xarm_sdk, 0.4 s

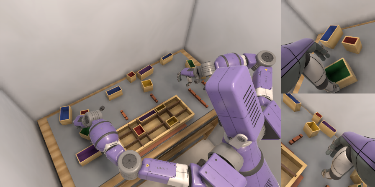R 495 -217 184, 0 0 -100, 100 0 0, 42, tips 12 23 124, 21 79 125, 4 80 125, -10 40 66. L 713 389 108, 0 -1 -100, -90 -44 0, 74, tips 15 -2 124, 23 -91 125, 6 -91 125, -10 -40 66. Base. Camera 147 492 1104, 42 -40 -81, -69 -72 0
right.set_servo_cartesian([495.2, -217.3, 184.4, -179.8, 0.1, 89.8])
right.set_gripper_position(370)
right.move_thumb(11.7, 22.8, 124.0)
right.move_index(21.0, 78.9, 125.4)
right.move_middle(4.1, 80.4, 125.3)
right.move_ring(-9.8, 40.3, 66.1)
left.set_servo_cartesian([712.5, 388.5, 107.9, 179.7, -0.4, -63.7])
left.set_gripper_position(655)
left.move_thumb(15.0, -2.1, 124.3)
left.move_index(23.4, -91.0, 125.4)
left.move_middle(6.0, -91.0, 125.3)
left.move_ring(-10.0, -40.2, 66.3)
base.move(0.0, 0.0, 0.0)

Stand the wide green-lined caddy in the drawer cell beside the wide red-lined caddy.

right.set_servo_cartesian([495.2, -217.3, 184.3, -179.8, 0.1, 89.8])
right.set_gripper_position(372)
right.move_thumb(11.5, 22.9, 123.9)
right.move_index(21.7, 78.8, 125.4)
right.move_middle(4.1, 80.2, 125.3)
right.move_ring(-9.8, 40.3, 66.7)
left.set_servo_cartesian([712.5, 388.8, 93.0, 180.1, 0.3, -63.2])
left.set_gripper_position(651)
left.move_thumb(15.2, -2.7, 124.3)
left.move_index(23.5, -91.1, 125.4)
left.move_middle(6.0, -90.9, 125.3)
left.move_ring(-10.0, -39.5, 66.3)
base.move(0.1, 0.1, 0.0)
